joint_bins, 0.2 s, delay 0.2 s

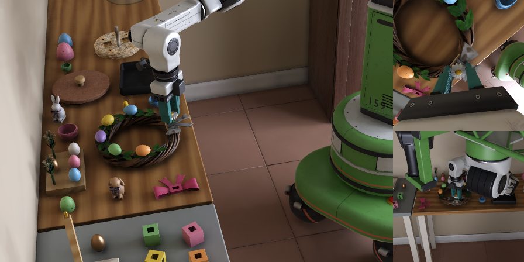R joints -106 -56 99 85 -125 94 80, 776 -218 79, 1 0 -100, -96 -28 -1, 35. Torso joints 502. Base. Camera 1746 916 1117, -55 -59 -60, -69 72 -7

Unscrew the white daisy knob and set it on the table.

129 129 129 129 126 128 43 79 129 128 128 128
